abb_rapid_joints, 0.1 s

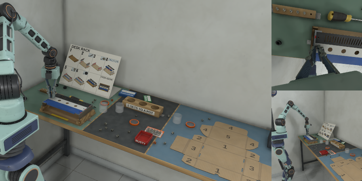R joints -47 42 -40 111 40 42 142, 473 126 89, 1 0 -100, 37 -93 0, 9. Torso joints 426. Base. Camera -780 -921 962, 83 33 -45, 41 -91 9
MoveAbsJ [-47.4,41.9,-40.1,110.8,39.9,41.7,141.7], vmax, fine, tool0;
g_MoveTo 9.1;
Set_torso [426.1];
Set_base [0.0,0.0,0.0];

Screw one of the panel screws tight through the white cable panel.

MoveAbsJ [-47.4,41.8,-40.2,110.8,39.9,42.0,142.2], vmax, fine, tool0;
g_MoveTo 0.3;
Set_base [0.0,-0.1,0.0];
